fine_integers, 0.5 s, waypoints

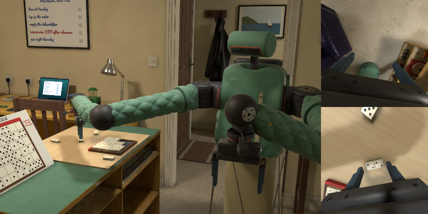R 150 -955 48, 0 0 -100, -77 -64 0, 66. L 873 54 242, 0 0 -100, 0 -100 0, 110. Base. Camera 1747 164 652, -91 -35 -22, -36 93 1
15000,-95463,4795,28429,-13332,8,6572,87327,5379,24195,-31388,-11,24,11000,0,0,0

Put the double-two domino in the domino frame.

14992,-95475,3225,28433,-13333,7,6573,87328,5390,24193,-31398,-12,22,11000,5,7,1
